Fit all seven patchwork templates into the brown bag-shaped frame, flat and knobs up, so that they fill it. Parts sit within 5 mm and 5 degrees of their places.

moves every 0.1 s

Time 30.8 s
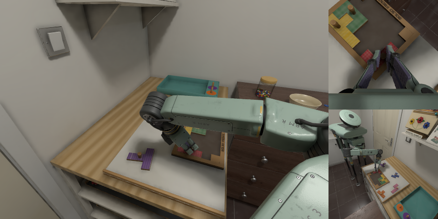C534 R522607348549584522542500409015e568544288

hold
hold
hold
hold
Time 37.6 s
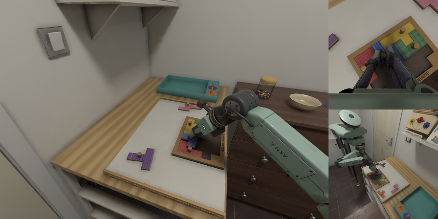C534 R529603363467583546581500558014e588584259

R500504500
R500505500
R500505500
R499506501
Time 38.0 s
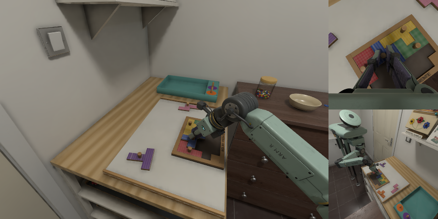C534 R529605363467583546581500558014e588585259

R499506501
hold
R499501500
hold
hold
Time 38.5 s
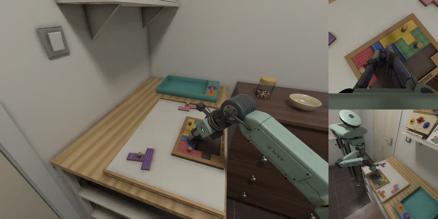C533 R528607363467583546581500558014e588586259

R500501500500500500515
hold
hold
hold
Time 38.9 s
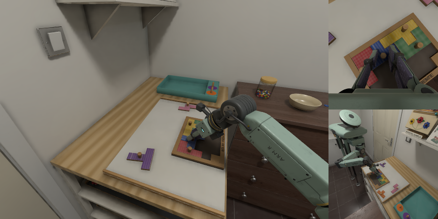C534 R528607363467583546581500558029e588586259

hold
hold
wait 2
R500490500
R500480503
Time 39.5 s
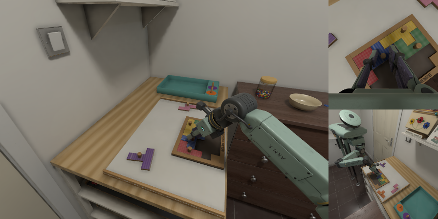C534 R528606363467583546581500558030e588585259

R501476520501504500500
R502479540501507500500
R502486554501509500500
R503492559501510500500
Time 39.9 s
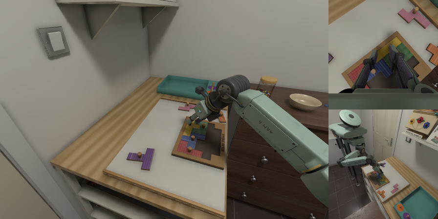C534 R529597380472582549587500550030e585578271

R503495562502511501500
R503498563502511501500
R504500561502511500500
R504501561502511500500
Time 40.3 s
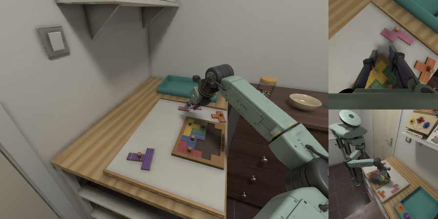C534 R531596405478581554593501536030e577573290

R504504561502511500500
R503507559502511500500
R503508550502510499500
R503509539502508499500
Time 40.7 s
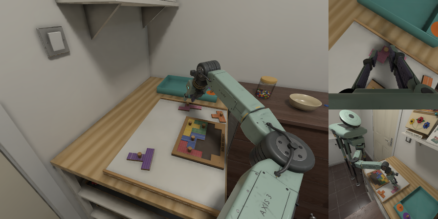C534 R532599428486581557597500523030e564571307

R502510525502505500500
R501511515
hold
R501502502501501499500
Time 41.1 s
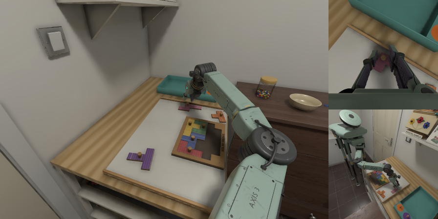C534 R532602433488580559598500520030e559572311

hold
hold
hold
R501509499
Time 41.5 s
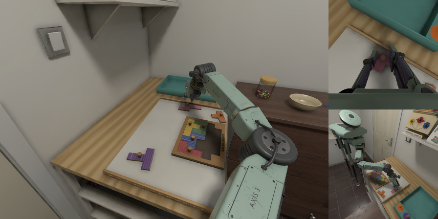C534 R532602434488580559598500520030e559572311

R501517498500500501500
R501518499
R500512499
hold
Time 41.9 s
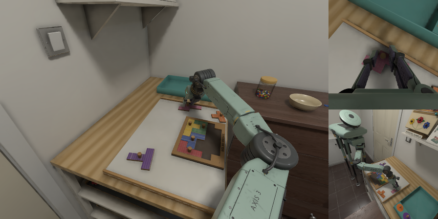C534 R532608433488580559598500520030e561576310

R500502500
hold
hold
R500500500500500500470
hold
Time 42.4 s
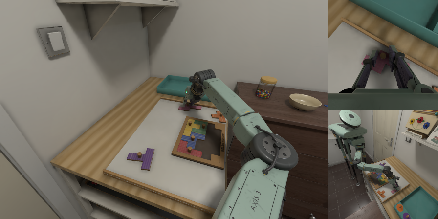C534 R532609433488580559598500520029e561576310

hold
hold
hold
hold
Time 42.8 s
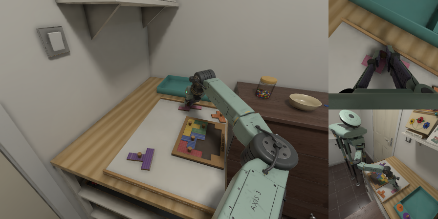C534 R532609433488580559598500520015e561576310

R500498500
R500490500
R500481499500501500500
R504474491500508500500
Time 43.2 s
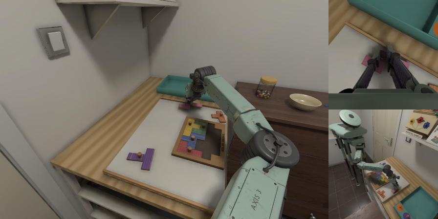C534 R532603433489580559598501518015e560574310

R509472481500516500500
R514478471499525500500
R517487465499530500500e514479479
R518494463500532500500e511481482
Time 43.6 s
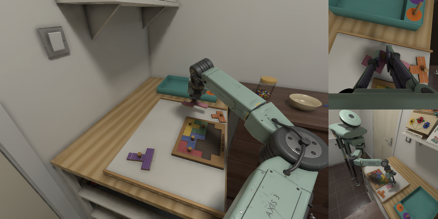C534 R538595420511580560598501482015e566565303

R519496462500533500500e508482484
R519498461499534500500
R518499462499533500500
R518500461499534500500
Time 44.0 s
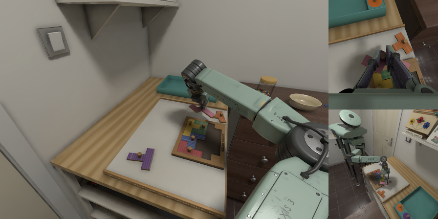C534 R546594404537579548579501439015e568558297

R517500462499533500500
R517502462499533500500
R517503462499533500500
R517505462499533500500
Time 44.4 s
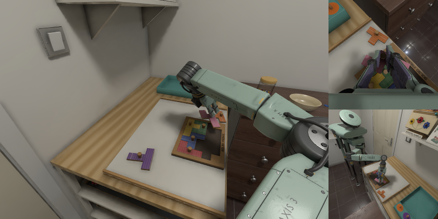C534 R553595388554580526542501409015e567553296

R515507465499530500500
R512512472499524500500
R508516480499517500500
R504518489499509500500
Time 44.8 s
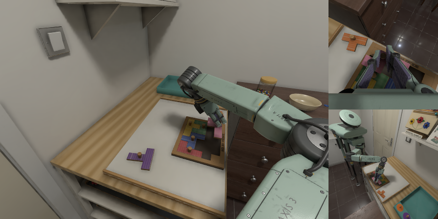C534 R557600378560580508513501401015e568554296

R501515497
R500508500
R500503500
R500500500
hold
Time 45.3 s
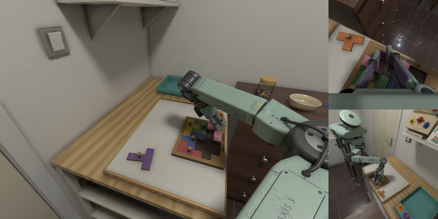C534 R558603377560580507512500401015e568556296

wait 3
R500501500
R500503500500501500500
R500505500
R500505501
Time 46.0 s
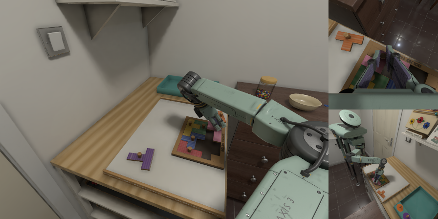C534 R558605377560580507511500401015e568556296

R500505501
R500506501
R501506501
hold
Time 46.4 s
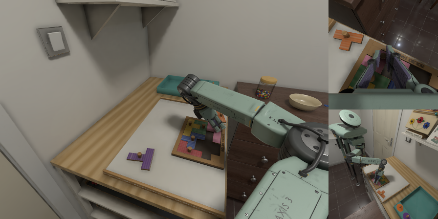C534 R558607378560580507511500401015e568557297

R500501500
hold
hold
R500500500500500500515
hold
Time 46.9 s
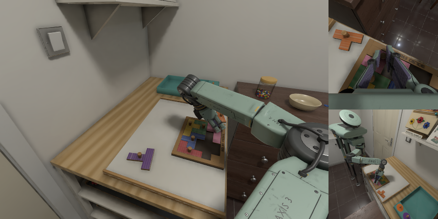C534 R558607378560580507511500401015e568557297

hold
hold
hold
hold
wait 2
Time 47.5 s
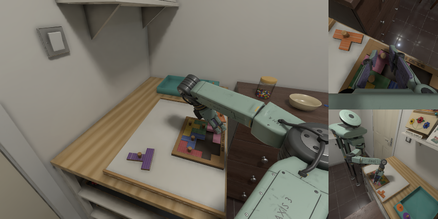C534 R558607378560580507511500401030e568557297

R500489500
R502479503500499500500
R509474519500495501500
R517476538500491502500
